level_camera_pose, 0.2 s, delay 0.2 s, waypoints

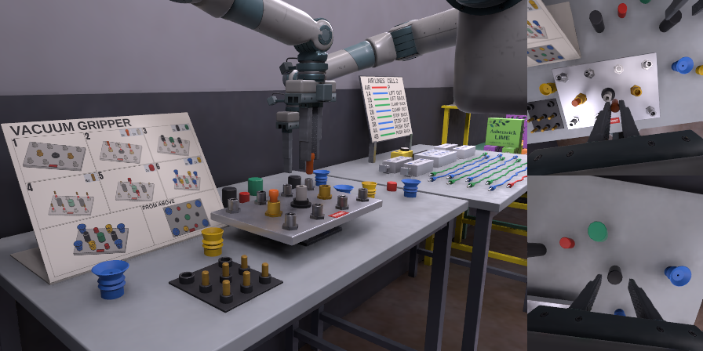R 96 249 1274, 1 100 0, 68 0 74, 62. L 105 162 976, 0 100 -1, 68 1 74, 20. Base. Camera 340, 0 21 98, 100 0 0
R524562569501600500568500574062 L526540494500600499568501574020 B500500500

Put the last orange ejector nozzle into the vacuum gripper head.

R524563569500600500568500574062 L538545506500600500567500574010
